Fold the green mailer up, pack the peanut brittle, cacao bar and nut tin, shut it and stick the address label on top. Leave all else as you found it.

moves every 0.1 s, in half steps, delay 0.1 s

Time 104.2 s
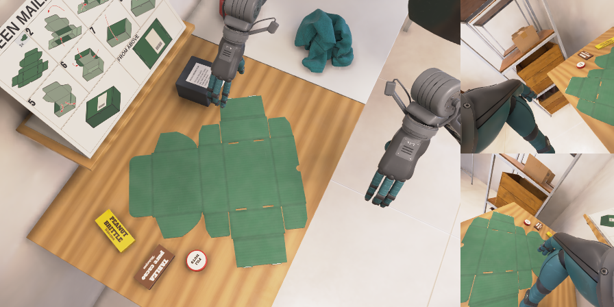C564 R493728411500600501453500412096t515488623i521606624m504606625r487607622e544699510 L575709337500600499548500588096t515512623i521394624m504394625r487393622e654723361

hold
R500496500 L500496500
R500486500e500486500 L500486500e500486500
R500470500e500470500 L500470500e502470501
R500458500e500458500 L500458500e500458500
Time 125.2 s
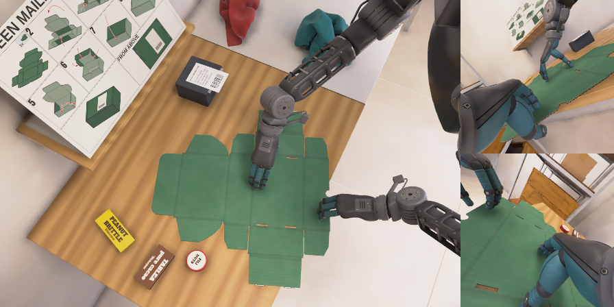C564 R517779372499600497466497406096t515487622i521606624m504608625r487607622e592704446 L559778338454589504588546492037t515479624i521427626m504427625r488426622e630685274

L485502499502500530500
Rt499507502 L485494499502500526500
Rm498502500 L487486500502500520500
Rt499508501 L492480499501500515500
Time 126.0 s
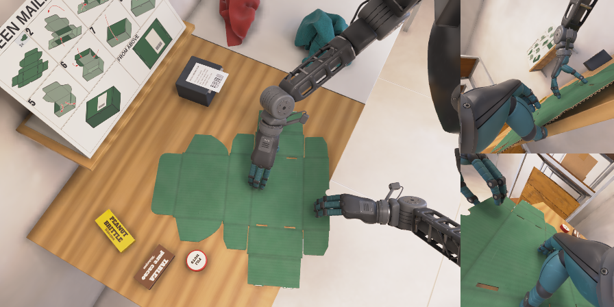C564 R517779372499600498466497406096t515488623i521606624m503609625r487607622e592704446 L554773339426567507567574494041t514483625i521427626m504427625r488426622e625690278

L477460500500500513500t502494499e492496487
Rm500498501 L474472502t503491499
Rt498505501m501498501 L470478502501500498500t503490499
Rt498506502m502497501 L467480504501500490500t503489499
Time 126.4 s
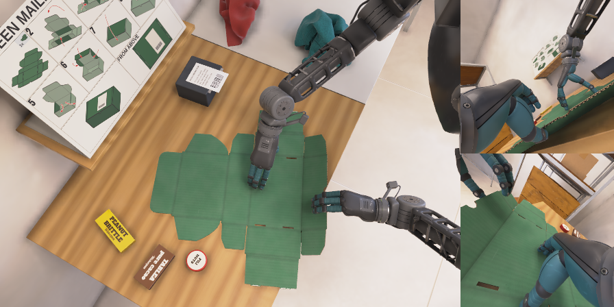C564 R517778372499600498465498406096t516488622i521606624m502608625r487607622e592704445 L551766339421560507560580494044t513486625i521427626m504427625r488426622e624690276

L463482502499498483500t503488499
Rt497506502m503497501 L459484503499498478500t503488499
Rt497505501 L457488502498500476500t503488499
Rm504496501 L459494503498500474500
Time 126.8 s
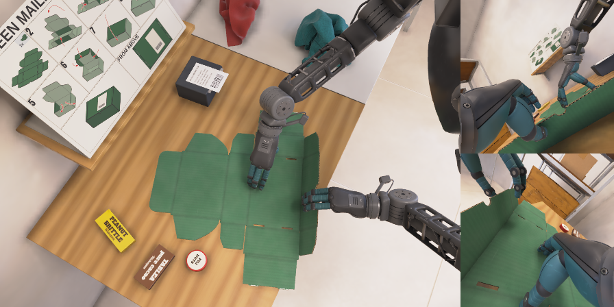C564 R517779372499600498465497406096t516488623i521606624m502608625r487607622e592704445 L544762340428569506569572494039t514481624i521427626m504427625r488426622e625687273

L457500502498500470500t503491499
Rm505495501 L454506503497500465500e507502511
L454512503499500466500t502495499e502510518
Rm504494502 L458518505500500468500t501498499e497516522
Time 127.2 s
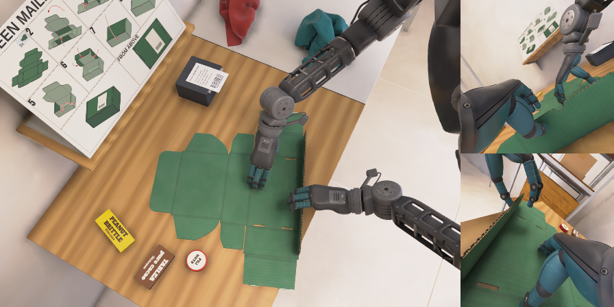C564 R517779372499600498465497407096t516488623i521606624m503608625r487607622e592704445 L535762340445583504583555492032t516474624i521427626m504427625r488426622e627687273

Rt496505500 L465520505499502472500t501500500
L469522504498502476500t500502500
Rm503493502 L474522502499500478500t500504501
Rt496505501 L478522501499500483500t500504501
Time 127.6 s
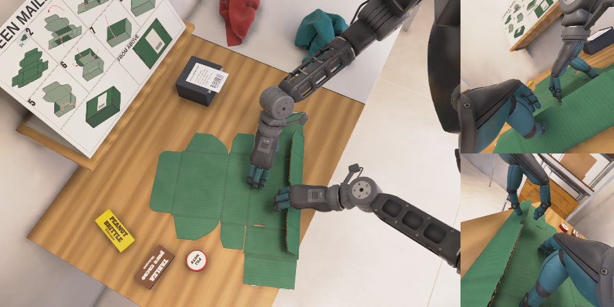C564 R517779372499600498464497407096t516488622i521606624m504608625r487607622e592704445 L528766341463593503592537491031t516473623i521427626m504427625r488426622e624690277

Rm503492502 L487518502499500489500t500505501
Rm503492502 L492518499498500493500t500505501
L494518500499500496500t500505501
hold
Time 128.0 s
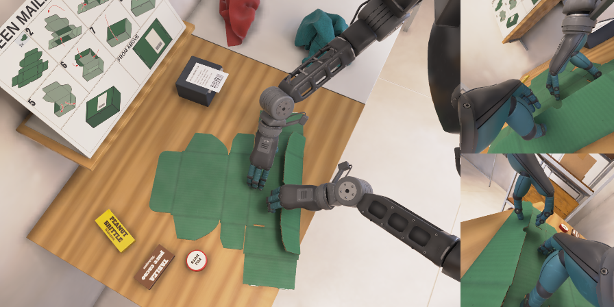C564 R517779371498600497464497407096t514488622i521606624m504607625r487607622e592704445 L525768342472596502596528491034t515476623i521427626m504427625r488426622e619692277

Rm503493501 L501516498t500504502
Lt500504502
Rt498505501 Lt500504502
Rm502493502
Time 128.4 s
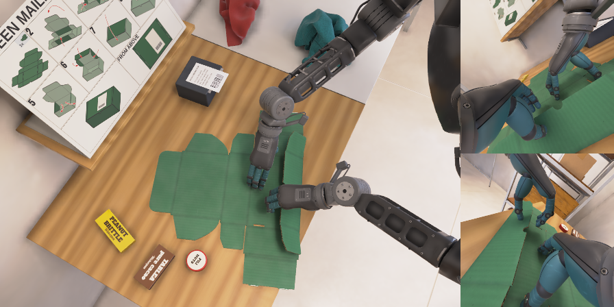C564 R517779371499600497464497407096t514488622i521606624m505607625r487607622e592704445 L525769342474596503596527491037t515479624i521427626m504427625r488426622e618692276

L511504498500500500500
L527494496499502496500
Rm501492502 L537488496501504492500t501500500
L541488497501506490500t501499500
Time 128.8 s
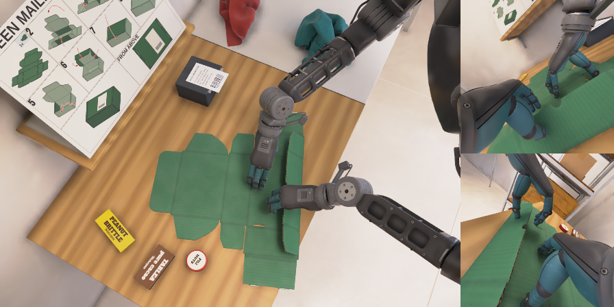C564 R517779371499600497465497406096t515489623i521606624m505607625r487607622e592704445 L527768341475597502596525491040t515482625i521427626m504427625r488426622e619691275

L543492498503508486500t501498499e508478471
Rt499504501m501492502 L542494500505512485500t500497499
L540494499505512485500t500497499
Rm500492502 L539496496503512484500
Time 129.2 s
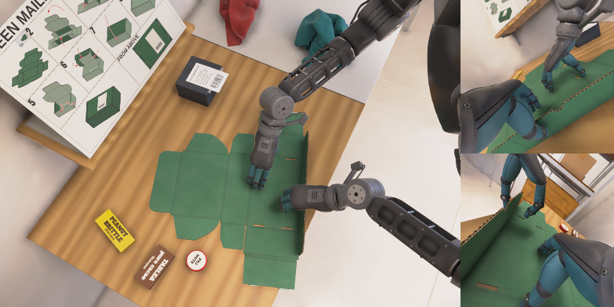C564 R517779371499600497465497406096t514489623i521606624m505607625r487607622e592704445 L536766341485599505598516485039t516481625i521427626m504427625r488426622e620687268

L534504499503508486500
L525512500503504492500
L516510501501502496500
hold
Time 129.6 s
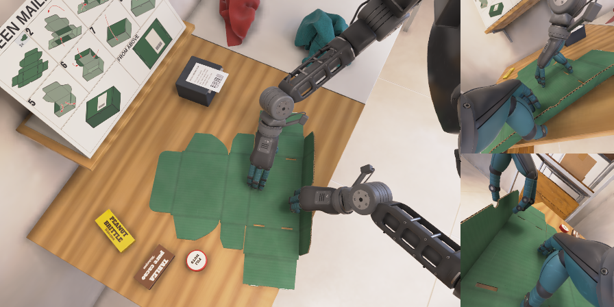C564 R517779371498600497465497406096t514489623i521606624m504606626r487607622e592704446 L543767340494600508598507480037t516479624i521427626m504427625r488426622e618683263

Rt500503500m501492501 L501502498
hold
hold
Rt500504501 L502500501
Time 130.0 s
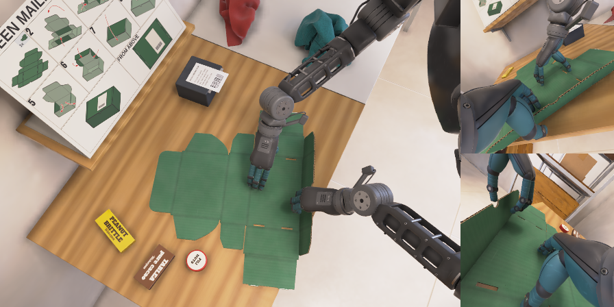C564 R517779371499600497465497406096t514489622i521606624m504607625r487607622e592704445 L544767340495600508598507479037t516479624i521427626m504427625r488426622e618683262

L504500501
Rt501504501
Rt501504501
hold
hold
hold
Rm500492502
hold
hold
Rt501504501
hold
Rt502503501
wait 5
Rt502504501
hold
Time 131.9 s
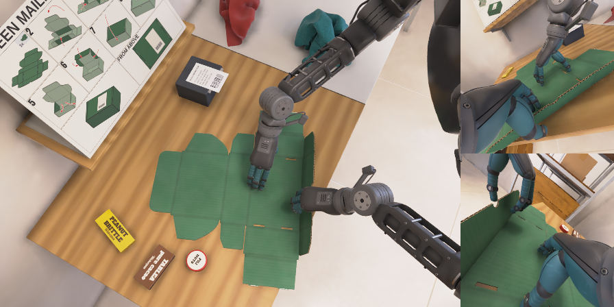C564 R517779371499600497466497406096t515489623i521606624m504606625r487607622e592704445 L544767340495600508598507479037t516479624i521427626m504427625r488426622e618683262

hold
Rm500493502
hold
hold
Rm500493501
hold
Rt503503501
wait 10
L491496501500498513500
L481492500501494528500e548504540
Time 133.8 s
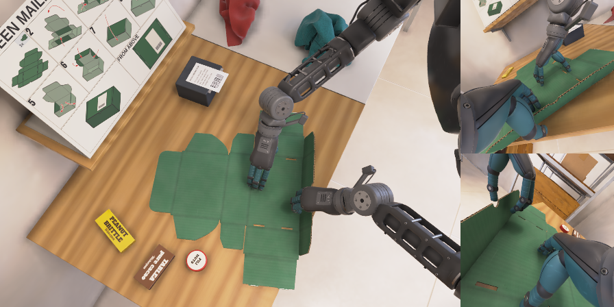C564 R517779371499600497466497406096t515489623i521606624m504606625r487607622e591704445 L544767340495600508598507479037t516479624i521427626m504427625r488426622e618683262

Rm500494502 L478492501502492532500e558504552
L478492501500492532500e553506556
L475492498500492532500e545508555
L477494499500492532500
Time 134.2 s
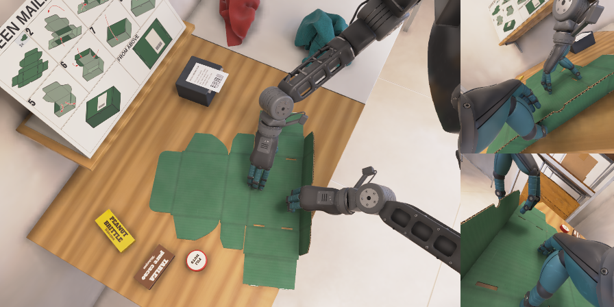C564 R517779371499600497466497406096t515489623i521606624m504606625r487607622e591704445 L538765341473596508595528484038t516480624i521427626m504427625r488426622e628684271

L477494499499494534500t499499500
L475494500499494529500
L468502502497496508500
L463512502498498487500t498497500
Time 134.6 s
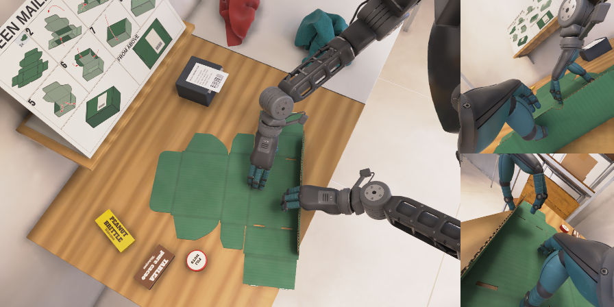C564 R517779371499600497466497406096t515489623i521606624m504607625r487607622e591704445 L533764340453588506587548489040t516482625i521427626m504427625r488426622e632686279

L465518503497500478500t498496500
L470520502498500476500t498495500
L474520502498500480500e465520497
L480518502497502484500t499495499e467516493
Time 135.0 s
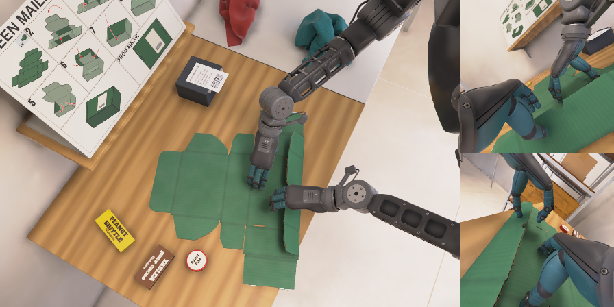C564 R517779371498600497466497406096t515490623i521606624m504607625r487607622e591704445 L526767341464593504593536489039t515481625i521427626m504427625r488426622e629691284

L487518500498502489500
L488518498
L491518497498500499500t501492499
Rm501493501
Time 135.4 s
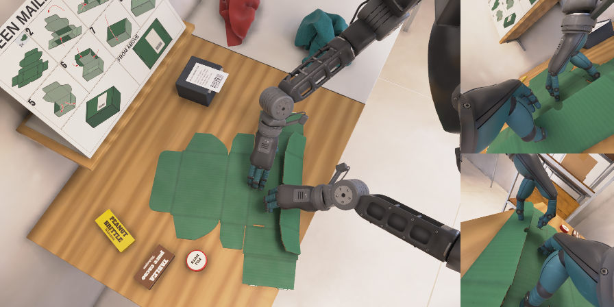C564 R517779371498600497466497406096t515489623i521606624m504606625r487607622e591704445 L524769342473596504595527488041t514483624i521427626m504427625r488426622e623693282

Lt501490499
Lt502489500
hold
L492514497t502488500
Lt502488499
Lt502487499
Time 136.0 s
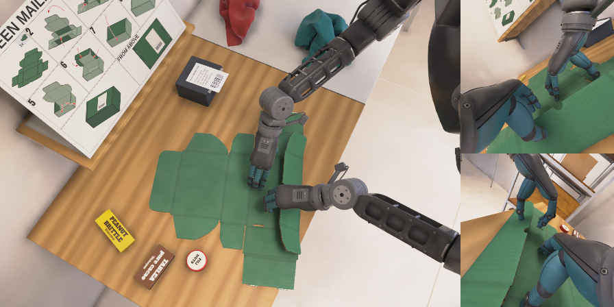C564 R517779371498600497466497406096t515489623i521606624m504606625r487607622e591704445 L524769342475597503596525488041t514483624i521427626m504427625r488426622e622693281

Lt503487499
Lt503486499
hold
Lt503485498
Rm502493502 Lt504485498
hold
Lt504485498
Lt504484498
hold
Lt504484497
Rm502494502
Lt505483497
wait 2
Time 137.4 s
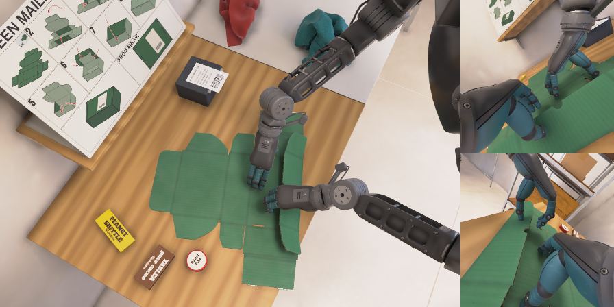C564 R517779371498600497465497406096t515489623i521606624m504606625r487607622e591704445 L524769342475597503596525488038t514481624i521427626m504427625r488426622e622693281

Rt503502500
Rm502494501
Lt505483497
Rt504503501
hold
Rt504503501
Lt505483497
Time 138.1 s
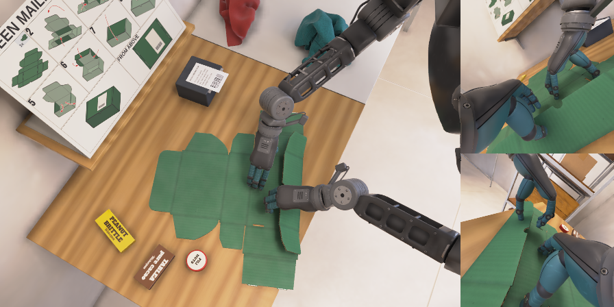C564 R516779371498600497465497406096t515489622i521606624m504606625r487607622e591704445 L524769341475597503596525488038t515480624i521427626m504427625r488426622e622693281

hold
hold
hold
Lt505482498
hold
hold
Lt505482497
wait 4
Rt503503501 L503502497501500503500t505483496
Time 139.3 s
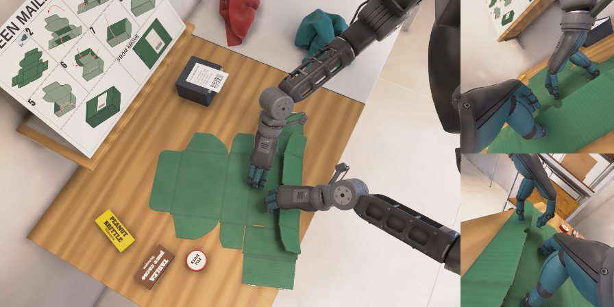C564 R516779371498600497465497406096t515489623i521606624m504606625r487607622e591704445 L524769341475597503596525488037t515480625i521427626m504427625r488426622e622693281

L519490494500502500500
Rm502495501 L529486495501504496500
L537486496503508491500t501494498
Rt502503500 L542490495503510486500t500501500
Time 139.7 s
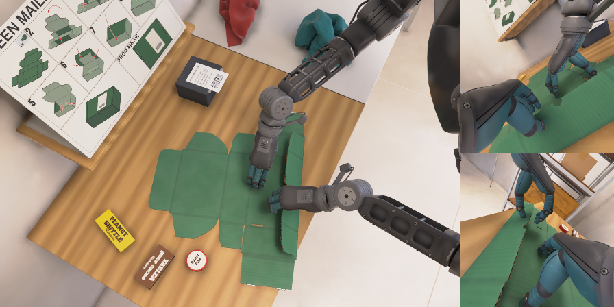C564 R516779371498600497465497406096t516489623i521606624m505606625r487607622e591704445 L528767340477597503596523487024t519466622i521427626m504427625r488426622e624690277

Rm501495501 L544494496503512484500t499504501
Rt501503500 L543496498504512482500t498508502e489476458
Rt502503501 L541498497503510484500t497509502e488478462
Rt501503501 L535506497502508488500t497510502e490484473
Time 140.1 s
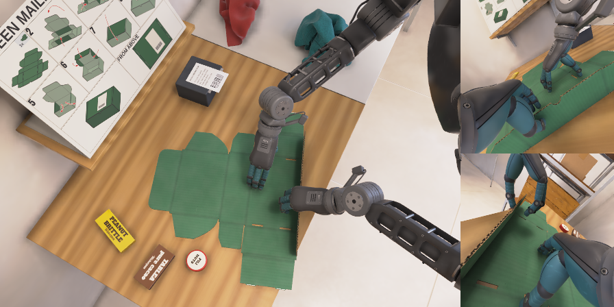C564 R516779372499600498465497406096t516489622i521606624m505607625r487607622e591704445 L536765340489599507597513479026t518468622i521427626m504427625r488426622e621685268

L524514498503506492500t498508501
Rt501504501 L515512501501502496500
Rm501495502 L506504500
hold
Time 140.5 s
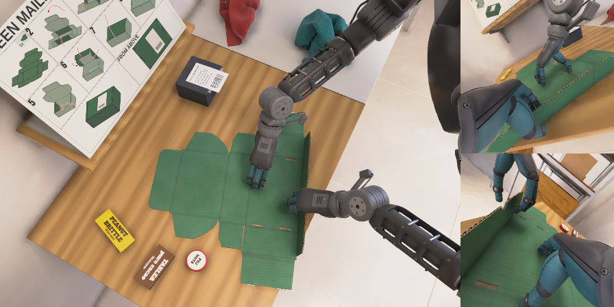C564 R516779371499600498465497406096t516489622i521606624m504606625r487607622e591704445 L542767339495600508597507475036t516478624i521427626m504427625r488426622e620683264

Rm500495502
Rt500503501
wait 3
Rm501496501
hold
Rt500503500
hold
R511510504t500512503i500495501m501492500r500494500 Lt499496500i500505500m500505500r500505500
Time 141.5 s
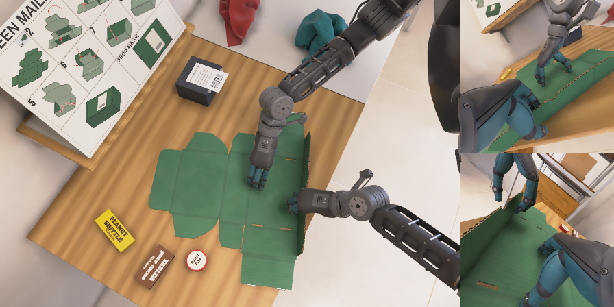C564 R517779371499600497465497406096t516489623i521606624m504606625r487607622e592704445 L542767339495600508597507476037t516479624i521427626m504427625r488426622e620683264

R511480504t499520503i500488501m500487500r500488500 L498502499500502500500
R509444503t500519502i500486501m500488500r500488500 L494502498i500506500m500505500r500505500
R500414500t500511500i500488500m500488500r500488500 L492502499500502500500t500497501i500506500m500505500r500505500
R501410503499502502500t500506499i500489500m500488500r500488500 Lt500497500i500506500m500505500r500505500
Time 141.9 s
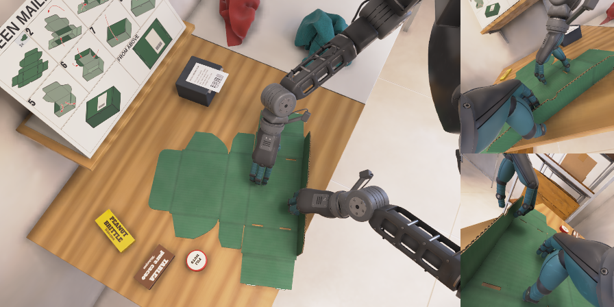C564 R518773372500600498466498406074t515506625i521594626m504595625r488596622e593704448 L541767339495600508597507475029t515475624i521432626m504432625r488431622e619683263

R520424509494510506500t500507500i500489500m500488500r500488500 Lt500496500i500506500m500505500r500505500
R538444519487518508500t500508500i500489500m500488500r500488500 Lt500495500i500506500m500505500r500505500
R548466527483524513500t500509500i500489500m500488500r500488500 Li500506500m500505500r500505500
R550484528482526515500t501509498i500494499m500497499r500494500 Lt500496500i500506500m500506500r500505500
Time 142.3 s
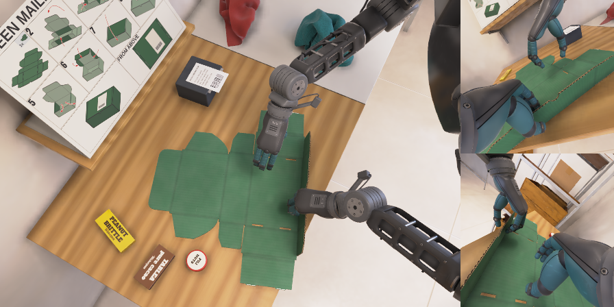C564 R522757374495600494459492409052t515514625i521581626m504582625r488582622e601704454 L541767339495600508596507474018t515472624i521439626m504438626r488437622e618683263

R552494528480526514500t500501500i500496500m500496500r500496500 Lt500495500i500506500m500506500r500505500
R550496528480526516500t500501500i500498500r500498500 Lt500495500i500507500m500506500r500505500
R550498528482526517500t500512498i500491499m500493499 Lt500495500m500506500r500505500
R552498526482526517500t500501500i500499500m500498500 Lt500495500m500505500r500505500
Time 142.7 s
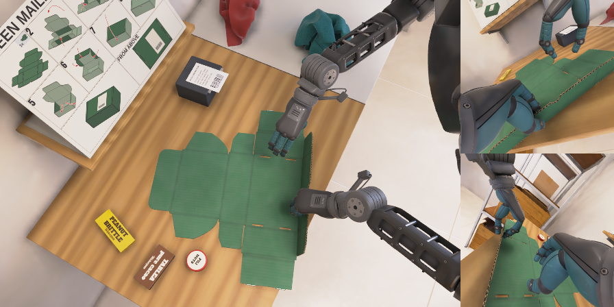C564 R532754379481597483445475420040t515519624i521574625m504575625r488575622e623702461 L541767339495600508596507474006t515466625i521445626m504445626r488443622e618683263

R552496526480526516500t500509498i500495499m500497499 Lr500505500
R550496528480526514500t500494501i500504501m500502501 Lt501488496i499510496m500503498r500507500
R550498528482528515500 L497502501t503476490i498517493m500506496
R550498526482528517500 L493504502t504467483i498522489m501508494
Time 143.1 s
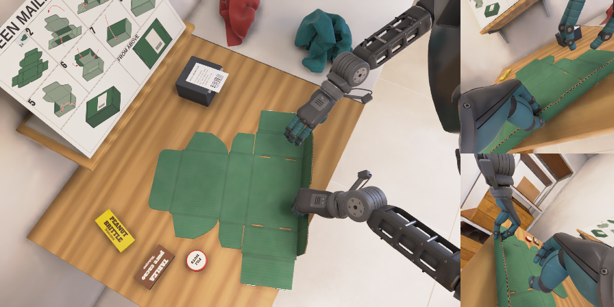C564 R542752384466591475435458437029t515527623i521569625m504572625r488574622e643696462 L541767339495600508596507474000t515464625i521448626m504449626r487449622e618683263

R551500524482526517500 L491504501r501505497
R546508526482524515500 L489506501t504468484i497523489m501508496r501506497
R536530519485520514500 L491508501
R522550510490514511500 L494510500r501505498
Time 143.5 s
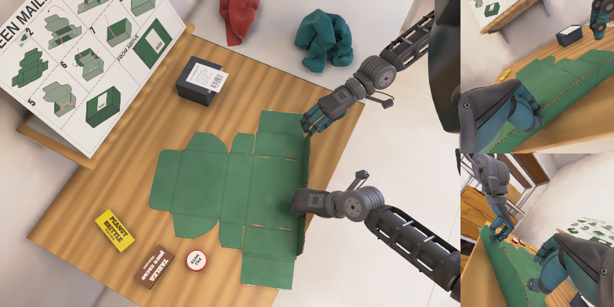C564 R551752389452583472431444454037t515521624i521573626m504573626r488574622e658688460 L539767339495600509596507474000t515462624i521449626m505450624r487452622e617684263

R506560502493506508500
R498558499496502505500
R498536499
hold
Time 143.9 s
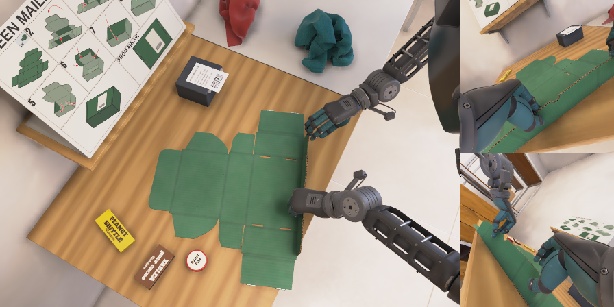C564 R554763391443577470432436465037t515521624i521573626m504573626r488574622e654691460 L538767339495599509596507474000t516462624i522450626m504451624r487453622e616684263

R501502503
hold
R497500501
R485500501500498500500
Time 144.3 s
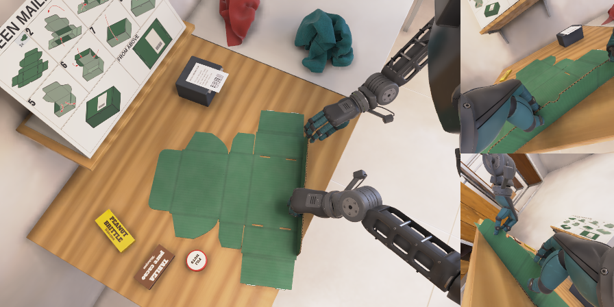C564 R555765390443577470432436465037t515521624i521573626m504573626r488574622e654692460 L538767339495599509596507474000t516462624i522450626m504451624r487453622e616684263

R470500500500494500500 Lt503468484m500506497r501505497
R467500504
R470498507500494500500
R471500505500484500500
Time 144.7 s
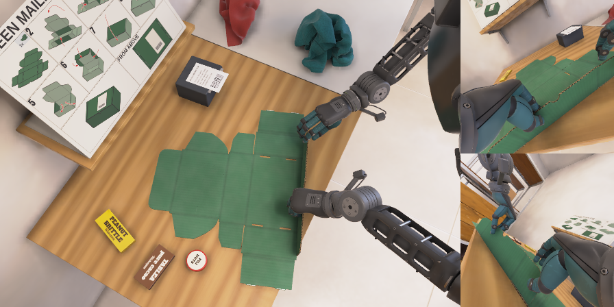C564 R549765391444576469433436463037t515521624i521573626m504573626r488574622e649693461 L538767339495599509596507474000t516462624i522450626m504451624r487453621e616684263

R465500505502474501500
R458500500502468501500
R460500493500464500500t499499500
R461500485501464498500
